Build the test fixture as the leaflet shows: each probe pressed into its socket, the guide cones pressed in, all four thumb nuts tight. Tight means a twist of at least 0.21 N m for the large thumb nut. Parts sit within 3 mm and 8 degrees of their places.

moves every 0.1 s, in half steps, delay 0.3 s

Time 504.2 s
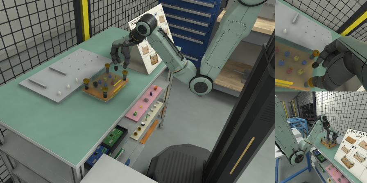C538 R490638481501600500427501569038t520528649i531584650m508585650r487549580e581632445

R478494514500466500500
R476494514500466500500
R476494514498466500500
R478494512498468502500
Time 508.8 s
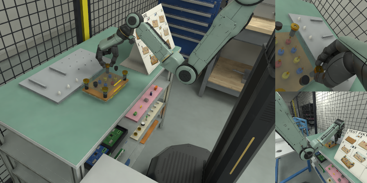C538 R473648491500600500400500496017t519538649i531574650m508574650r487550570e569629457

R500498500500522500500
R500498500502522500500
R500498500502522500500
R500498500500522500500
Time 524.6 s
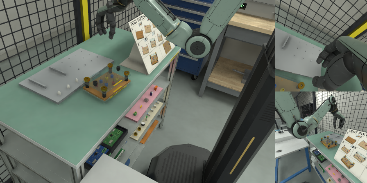C538 R472605490500600500428500570038t519528649i531584650m508584650r487548580e569590449

R500494500
hold
hold
hold
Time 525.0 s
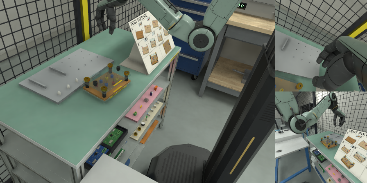C538 R473600490500600500428500570038t519528649i531584650m508584650r487548580e570582449

hold
R501502494500492500500
R502506487500484500500
R503512481500476500500
R502516477500470500500
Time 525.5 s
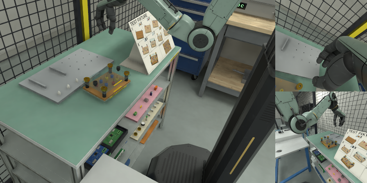C538 R472600490500600500428500570038t519528649i531584650m508584650r487548580e570582449

R501518473500466500500
R503520473500464500500
R501520473498464502500
R501520473498464500500
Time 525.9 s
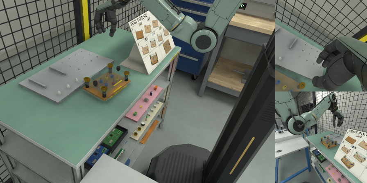C538 R473602486500600500417500556038t519528649i531584650m508584650r487548580e573583448

R503518471500464500500
R503518471500464500500
R501520473498464500500
R501520473498464500500
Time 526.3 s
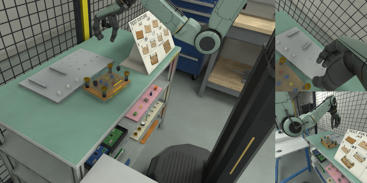C538 R473607480500600500405500531038t519528649i531584650m508584650r487548580e577584448

R503520471498464500500
R503520473500464500500
R501518473500464500500
R501518471498464500500
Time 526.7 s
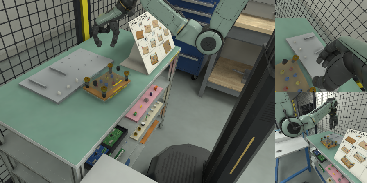C538 R473611474500600500400500503038t519528649i531584650m508584650r487548580e578584448

R501518473498464500500
R501520473500464500500
R501520473500464500500
R501518471498464500500
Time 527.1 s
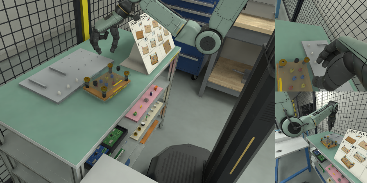C538 R474615467500600500403500474038t519528649i531584650m508584650r487548580e577584448

R503518471498464500500
R503518473500464500500
R501518473500464500500
R501520471500464498500
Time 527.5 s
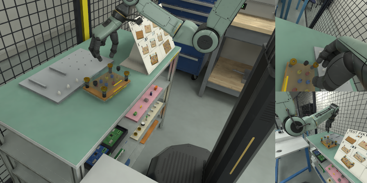C538 R474620461500600500414500448038t519528649i531584650m508584650r487548580e575584449

R501520471500464498500
R501518473498464500500
R501518473498464500500
R501518471500464500500
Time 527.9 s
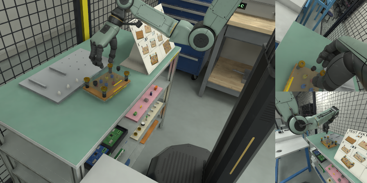C538 R475624455500600500432500426038t519528649i531584650m508584650r487548580e570582450

R503520471500464500500
R501520473500464500500
R502520475500466500500
R502522479500472500500
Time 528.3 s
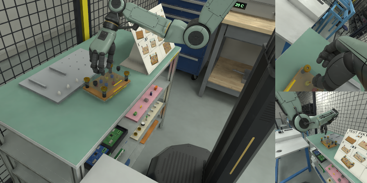C538 R475629449500600500456500410038t519528649i531584650m508584650r487548580e565581451

R501524486500480498500
R501522492500490498500
R499512496500496500500
hold
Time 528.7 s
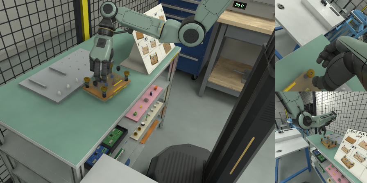C538 R475633444500600500478500402038t519528649i531584650m508584650r487548580e559579451

hold
R500516500
R498532500498500502500
R498538500
